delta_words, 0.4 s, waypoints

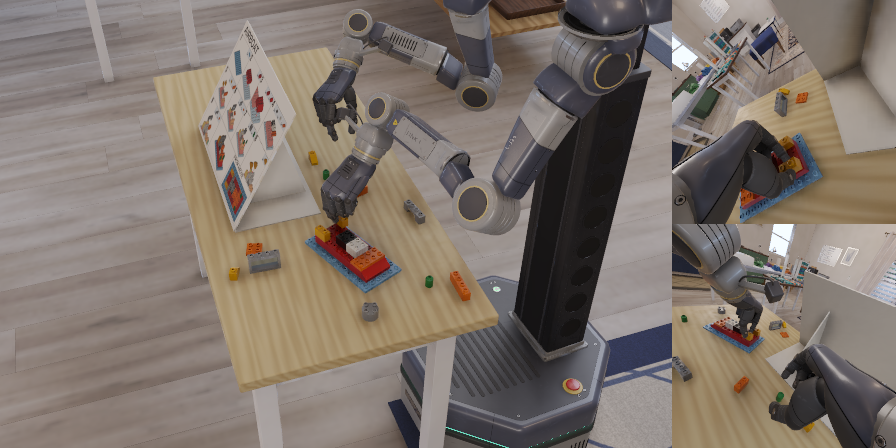R -6 999 1461, 15 92 -35, -68 -17 -72, 23, tips 15 20 124, 15 74 125, 6 44 74, -10 40 66, -21 39 59. L -15 1054 1239, 0 100 0, 76 0 65, 4, tips 15 -33 124, 16 -58 125, 7 -45 63, -10 -42 56, -22 -42 51. Base. Camera 1111, -1 66 75, 100 2 0

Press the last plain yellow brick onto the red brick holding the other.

R right 0 tipaway 0 close 1t500500500i500500500m500500500r500500500l500500500 L down 6 near 1 tipnear 1 ccw 1 tipleft 1 close 4t502483494i502516493m500500501r500500500l501501500 B500500500
